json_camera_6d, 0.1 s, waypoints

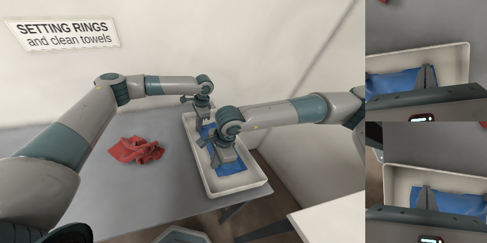R 134 185 547, 0 72 69, -22 -67 70, 2. L 86 41 702, 0 73 68, -23 -66 71, 2. Base. Camera 1350, 0 -73 -68
{"right": {"position": [0.134, 0.185, 0.547], "rotation": [-0.975, 0.153, -0.160, -0.222, -0.674, 0.704], "gripper": 0.002}, "left": {"position": [0.086, 0.041, 0.702], "rotation": [-0.974, 0.155, -0.163, -0.225, -0.663, 0.714], "gripper": 0.002}, "base": [0.000, 0.000, 0.000]}

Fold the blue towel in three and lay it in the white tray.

{"right": {"position": [0.135, 0.192, 0.542], "rotation": [-0.975, 0.151, -0.162, -0.221, -0.668, 0.710], "gripper": 0.000}, "left": {"position": [0.083, 0.038, 0.708], "rotation": [-0.974, 0.154, -0.167, -0.227, -0.665, 0.712], "gripper": 0.000}, "base": [0.000, 0.000, 0.000]}
